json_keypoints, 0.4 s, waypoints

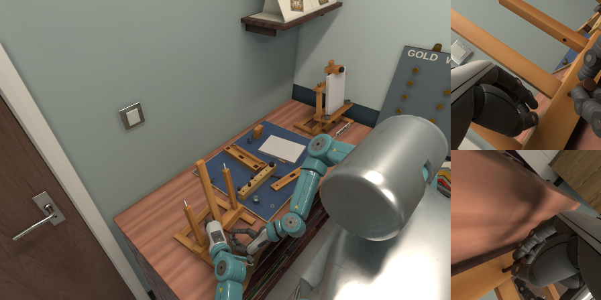R 452 -1 851, 97 15 -18, -22 85 -48, 4, tips 15 37 124, 24 55 125, 7 57 125. L 515 57 867, 60 -14 -79, -69 41 -59, 2, tips 15 -41 122, 23 -58 125, 6 -58 125. Base. Camera 67 376 1696, 56 -53 -64, -72 -69 -6
{"right": {"points": [335.7, -19.7, 871.9, 455.0, -11.5, 856.5, 449.7, 8.8, 844.9], "thumb": [15.5, 37.3, 123.9], "index": [24.2, 55.5, 125.1], "middle": [6.6, 57.0, 125.4]}, "left": {"points": [443.3, 73.1, 962.2, 507.3, 61.3, 860.7, 522.4, 52.3, 873.7], "thumb": [14.9, -41.3, 122.3], "index": [23.4, -58.2, 125.2], "middle": [6.4, -58.2, 124.9]}, "base": [0.0, 0.0, 0.000]}

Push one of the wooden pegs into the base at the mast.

{"right": {"points": [353.9, -18.5, 867.9, 472.8, -8.7, 851.5, 468.4, 8.3, 841.8], "thumb": [17.0, 52.6, 118.5], "index": [22.1, 49.0, 122.9], "middle": [6.1, 48.0, 121.2]}, "left": {"points": [443.1, 73.3, 953.0, 493.7, 68.9, 840.9, 532.2, 46.4, 872.5], "thumb": [19.0, -8.0, 127.2], "index": [23.4, -58.4, 125.3], "middle": [6.4, -58.3, 125.0]}, "base": [-0.1, 0.0, 0.000]}
